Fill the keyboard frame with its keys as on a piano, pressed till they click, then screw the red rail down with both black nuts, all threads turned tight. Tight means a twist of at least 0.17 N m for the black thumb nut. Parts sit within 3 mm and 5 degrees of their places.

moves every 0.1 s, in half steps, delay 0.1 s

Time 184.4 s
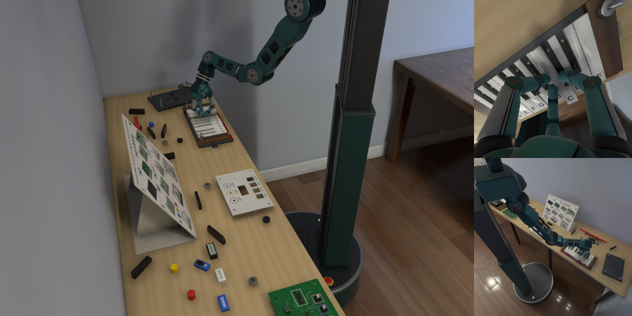C534 R456721659497600508568497573014t500487650i516509652m489507650e519659624

R502506501
R500508500
R498510499
R500510500
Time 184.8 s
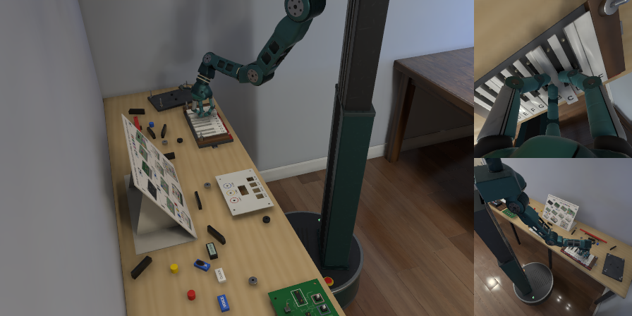C534 R456722659497600508569497573014t500487650i516509652m489507650e520659624

R500508500
R500504500
R500500500
hold
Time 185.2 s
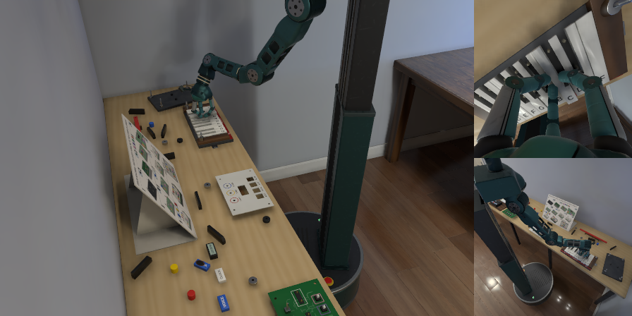C534 R456723659496600508568497573013t500487650i516509652m489507650e519659624

hold
hold
Rt500501499i490494495m504497498
Rt500495501i498499498m497502501
Rt500490502i503502500m492505502
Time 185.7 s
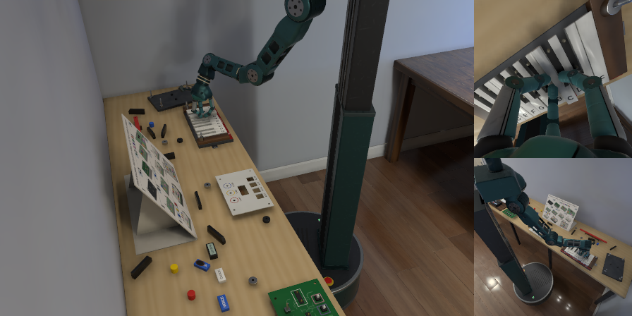C534 R456723659497600508568497573014t500487650i516510652m488507650e519659624

R501496498t500490502i504502500m491505502
R501494498t500490502i504502500m491505502
R501496498i502501500m495503501
Rt500499500m499501500
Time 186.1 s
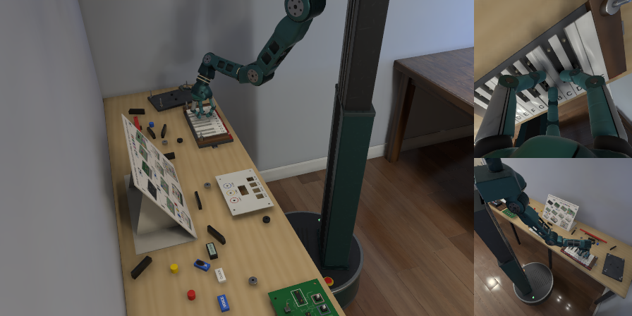C534 R456722659497600508568497573029t500477652i520511652m480511652e520659624

Rt500502500
Rm501499500
R500498500
R500494500
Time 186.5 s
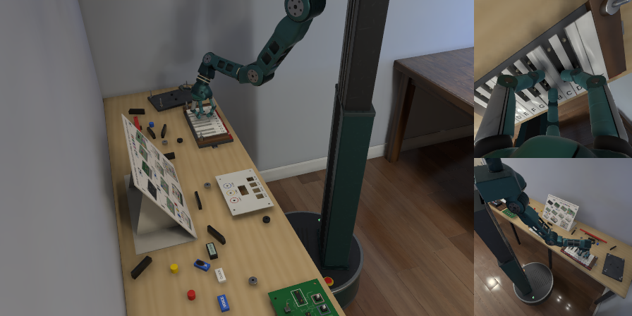C534 R456722658497600508568497573031t500476652i521512652m479512652e520659623

R499492502502500501500
R495492511504498501500
R490496520504498501500
R487498523504498501500
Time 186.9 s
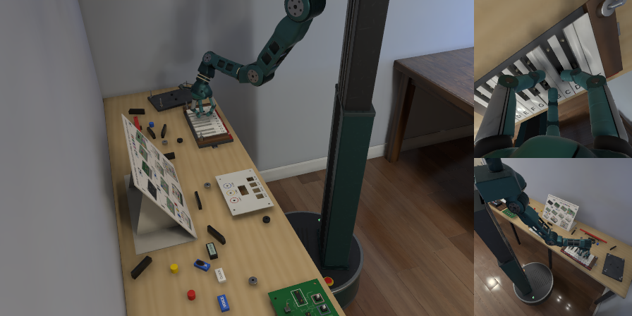C534 R456721659496600509568496573031t500477652i521512652m480512652e519659624

R490500520504498499500
R495506511
R497510503
R500512500
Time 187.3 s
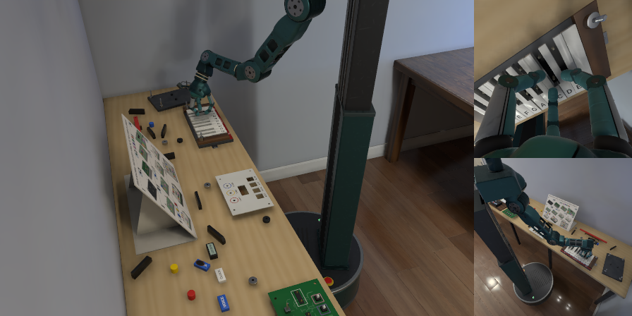C534 R454721663497599511567494574031t500477652i521512652m480512652e517656626

R500514500
R501518498
R501522498
R500522500500500500500m500500501
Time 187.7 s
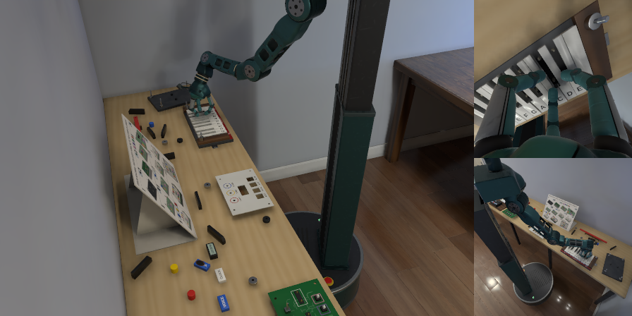C534 R454722663496599512567494574030t500477652i521512652m480512652e516656627

Rt500501500i497498499m502499500
Rt500504499i493496497m506497498
Rt500506498i491495496m508495497
R502516499
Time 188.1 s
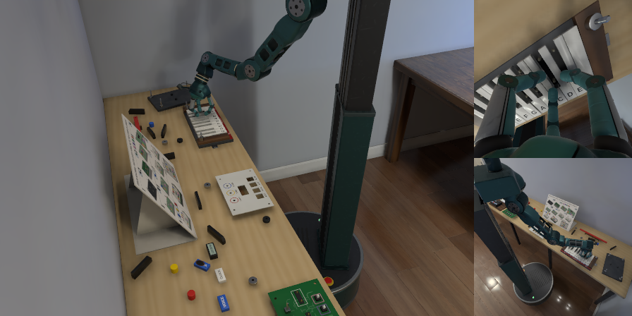C534 R453723663495599511567495574027t500478651i518511651m480511651e516656627

R502492501i497498499
R498468493501502496500t500494503i507504504m493504503
R477454469495500496500t500493503
R479470465493500496500t500494502i507504503m493504503
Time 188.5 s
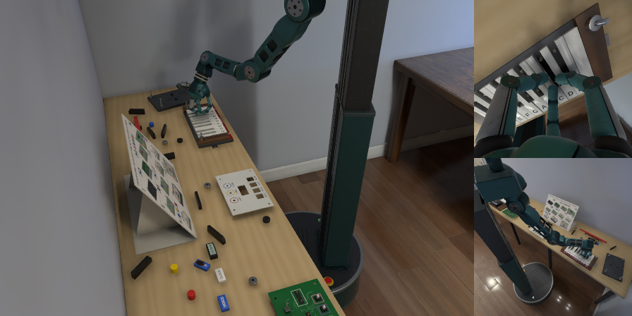C534 R453720663496599511567494574016t500482650i513508649m486508649e517656626

R489488480
hold
hold
R461486439493496496500
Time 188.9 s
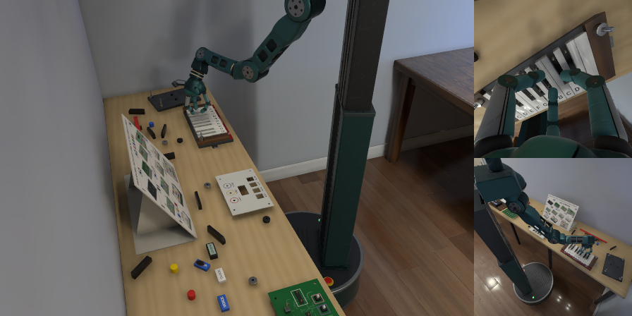C534 R450716658498600508567495574030t500476652i520512652m480512652e515656625

R424472375485494494500
R416476354488494492500
R430492362
R441500368498496499500
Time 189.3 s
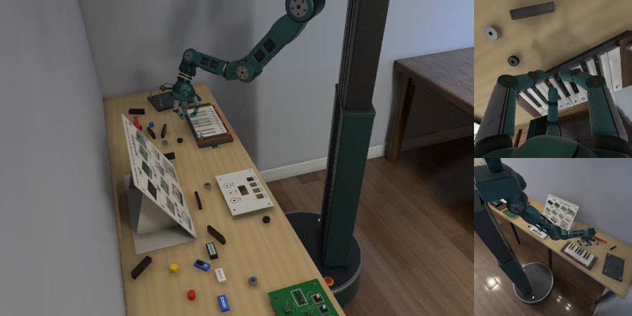C534 R438713638502600501565498576030t500476652i520512652m480512652e507653619

R453502371498496501500
R461502371
R466504368
R475514379497500503500
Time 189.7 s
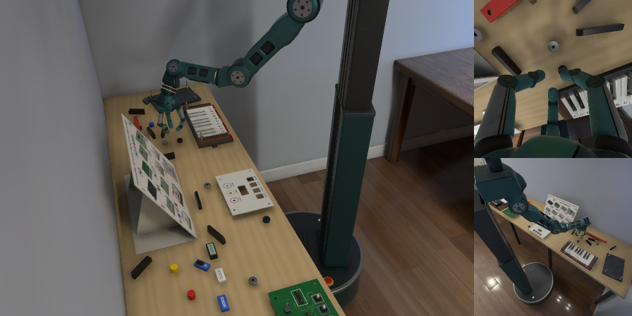C534 R427713610503600500563498578030t500476652i520512652m480512652e501652607

R485522396499500504500
R494528430
R500526463501502504500
R502516486
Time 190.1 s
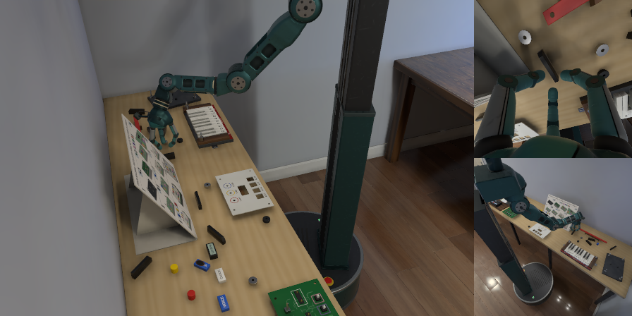C534 R424717588501600500563499578030t500476652i520512652m480512652e500653597

R501508496
hold
hold
hold
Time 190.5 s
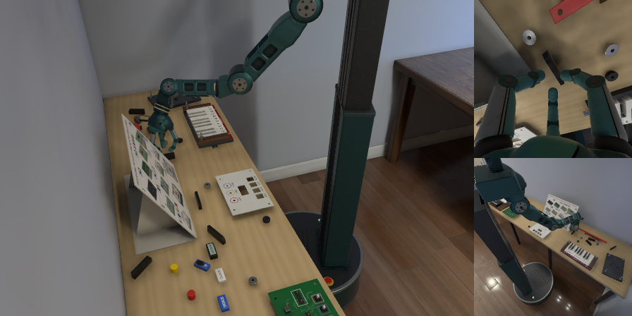C534 R424719586500600500564500577030t500476652i520512652m480512652e501653596

hold
R498508499
R494518498500502500500
R494526498
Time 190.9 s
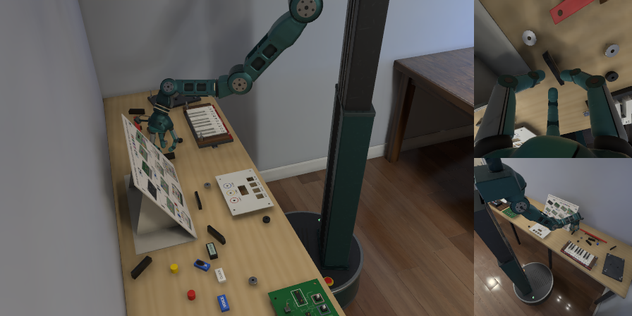C534 R423720586500600500564500577030t500476652i520512652m480512652e500653596

R496530499
R498528499
R498520499500500500500
R500512500
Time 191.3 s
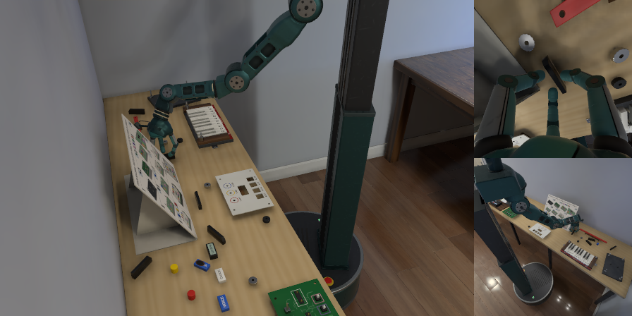C534 R422726586500600500565500576030t500476652i520512652m480512652e498651596

hold
hold
hold
Rt500505500i496498500m504498500
Rt500510500m508495500
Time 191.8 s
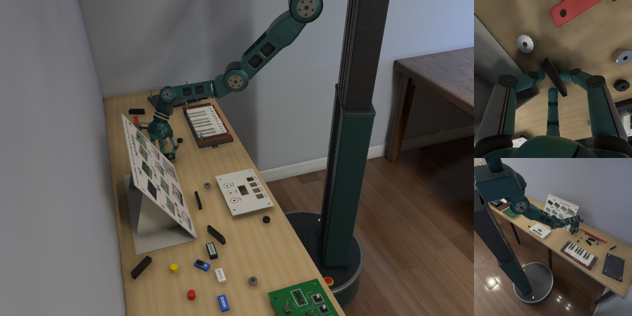C534 R422727585500600500565500576030t500476652i520512652m480512652e497650596

Rt500507500i496497500m506497500
Rt500505500i495497500m504498500
Rt500503500m503498500
Rt500501499i498499499m502499499
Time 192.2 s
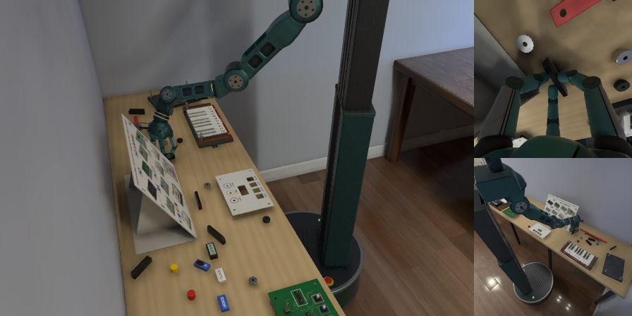C534 R422727586500600500565500576016t500484652i515509653m486508652e497650596

Rt500504498i494497497m506497497
Rt500507496i490494494m509495495
Rt500508497m510494495
Rt500507497i490494494
